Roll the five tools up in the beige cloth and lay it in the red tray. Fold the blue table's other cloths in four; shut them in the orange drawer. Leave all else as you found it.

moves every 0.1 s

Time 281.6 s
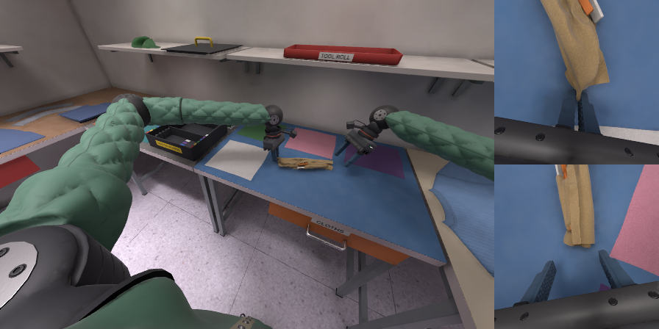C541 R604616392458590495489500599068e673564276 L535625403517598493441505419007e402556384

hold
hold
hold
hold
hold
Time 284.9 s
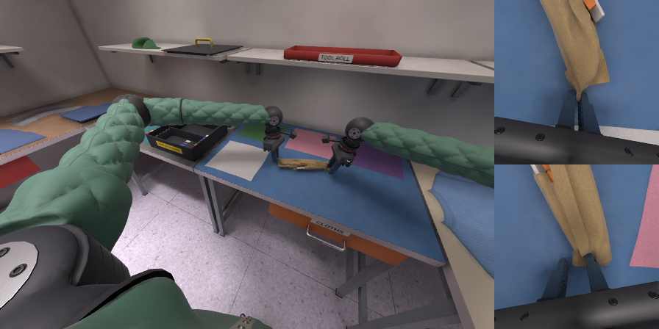C541 R593626387488599511514491599024e672560278 L535626403517598493441505419007e402556384

hold
R500499499500500500495
hold
R500499499500500500494
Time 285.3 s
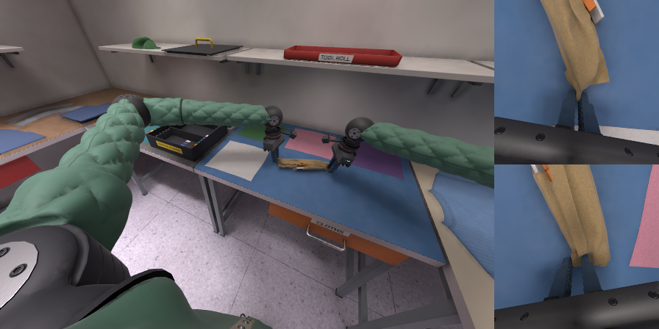C541 R593626387488599511514491599016e672560278 L535626403517598493441505419007e402556384

hold
R500499499500500500497
hold
R499499499500500500495
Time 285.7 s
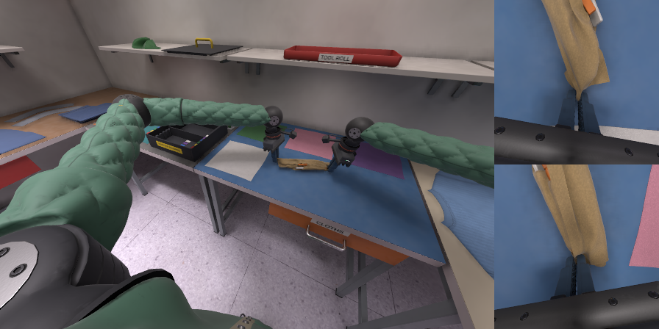C541 R593626387488599511514491599005e672560278 L535626403517598493441505419007e402556384

hold
hold
R500500499
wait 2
R498498496 L499498497500499500500
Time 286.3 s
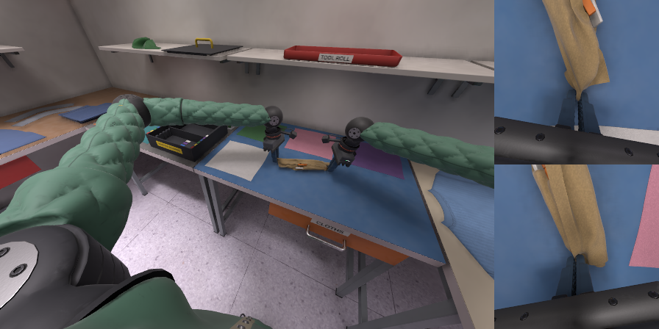C541 R593626387488599511514491599003e672560278 L535626403517598493441505419007e402556384

R496496491500501500500 L498498494500498500500
R494496486499503501500 L496498491500497500500
R493497482498505501500 L495498488500497500500
R493498480498506501500e502499497 L495498487499497501500
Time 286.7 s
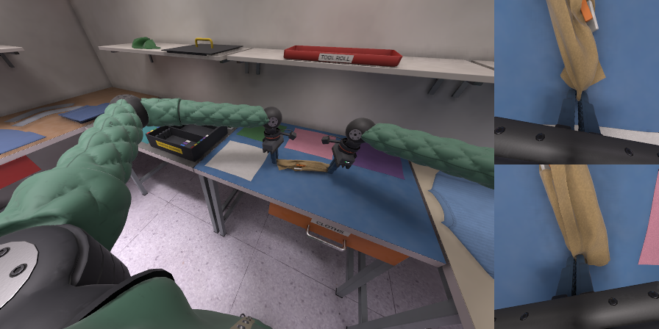C541 R591625383487599510518492598003e674560276 L534625400518598493444505417007e400556383

R492499480498507500500e502501497 L496499488499496501500
R492498481498507500500e502502497 L496499489499496501500
R491498480497507501500e501503498 L495498489499497501500
R492498481498506501500e501502498 L495498488499497501500
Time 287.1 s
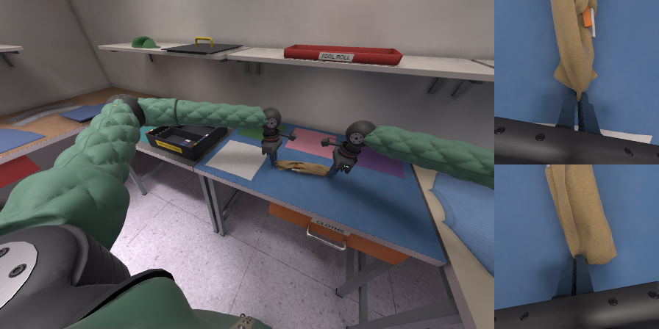C541 R588624375488599509528495596003e675558273 L532625396517598493448502414007e398556383

R493499480498507501500 L495498487499496501500
R493499480498507501500 L495499488499496501500
R492499481497506501500 L496498489499497501500
R492500482498505500500 L496498489499497501500
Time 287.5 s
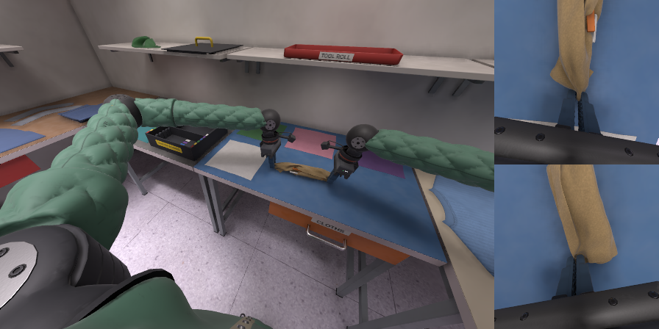C541 R584624367487599507537498593003e677558271 L530624391516598492453501412007e396555382

R494500484499504500500 L496498490500497500500
R496500488499503500500 L497499492500498500500
R497501492 L498499494
R498500495
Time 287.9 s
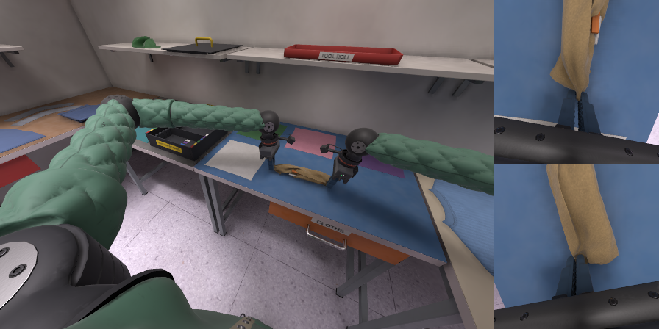C541 R582624362488599506541500591003e678558269 L529624388516598492456500410007e395556381

hold
R500499499
L500498499500499500500
hold
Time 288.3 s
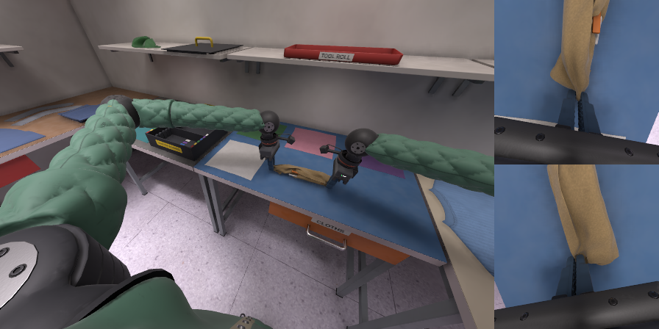C541 R582624362488599506541500591003e678558269 L529624388516598492456500410007e395556381

hold
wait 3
R500500499
hold
hold
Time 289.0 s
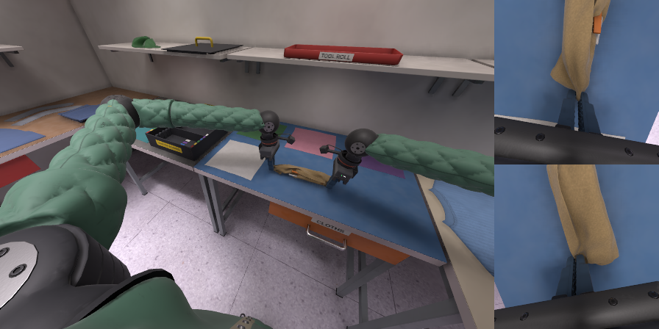C541 R582625362488599506541500591003e678559269 L529624388516598492456500410007e395556381

hold
L500499499500500500507
hold
L500499499500500500512
L499498499
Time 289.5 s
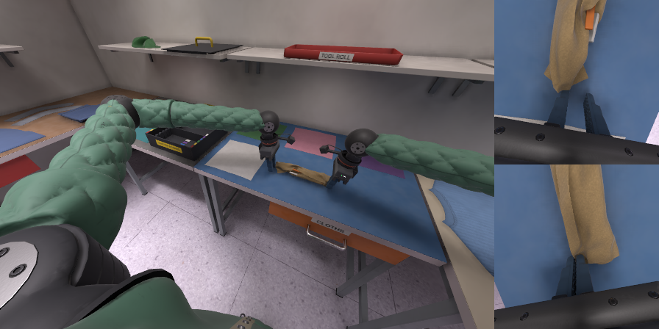C541 R582625362488599506541500591003e678559269 L529624388516598492456500410026e395556381

L498496499
L497492500
L497489501
L497484500e502492501
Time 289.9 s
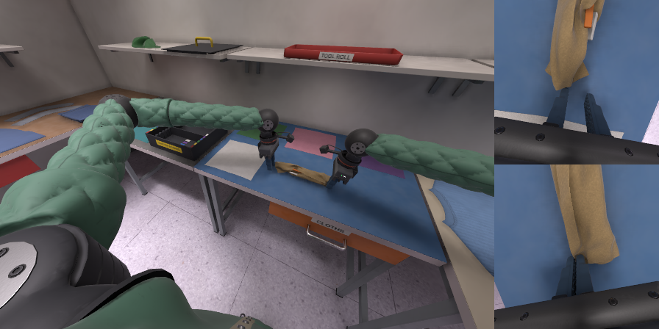C541 R582625362488599506541500591003e678559269 L527622388516598492456500410026e394555381

L497481498e501491501
L501481494500497500500
L506486489500493499500
L510489485500491499500
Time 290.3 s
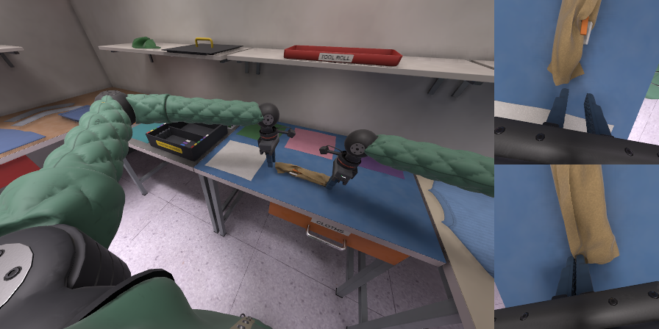C541 R582625362488599506541500591003e678559269 L528616386517598493461500408026e393552381

L512490483500491499500
L514490481500490499500
L514491481499490499500
L513492483499491499500
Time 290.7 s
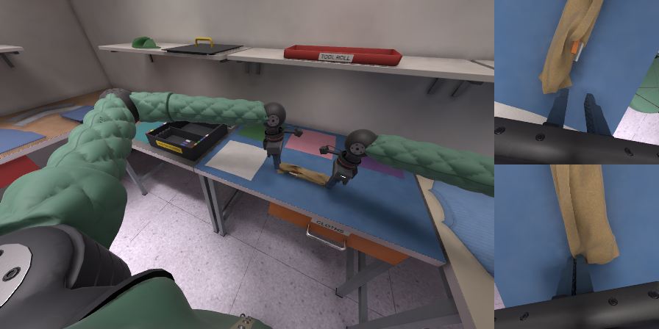C541 R582625362488599506541500591003e677559269 L533612379519598495474500403026e397551382

L511493484500492499500
R500499499 L509494487500494499500
L507495491500496499500e509497503
L503497495500497500500e506498503
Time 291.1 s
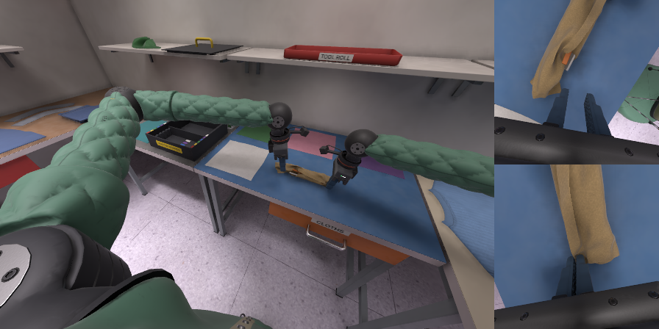C541 R582625362488599506541500591003e678559269 L537610374521598497483500401026e400549384

hold
hold
hold
L500498499
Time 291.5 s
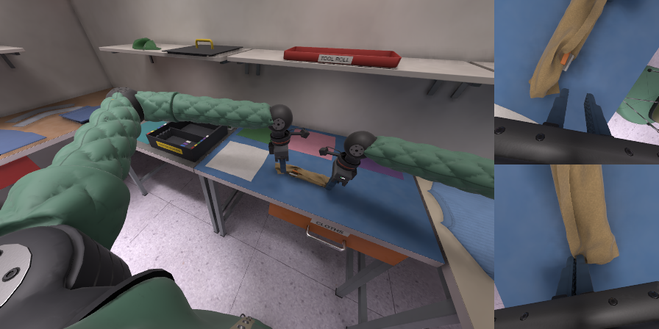C541 R582627362488599506541500591003e677560269 L537612374520598497485500401026e401550384

hold
L501499500500501500500
L503502502500503500500
L505506504500505501500
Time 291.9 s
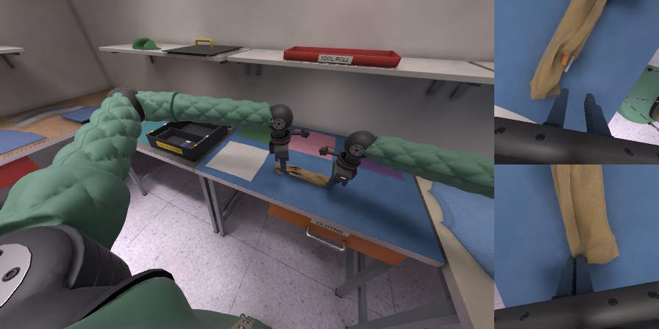C541 R582627362488599506541500591003e677560269 L538612374520598496483500402026e401551384

L506508507500507501500
L507509508501508502500
L507509507501508502500
L506507506501507501500
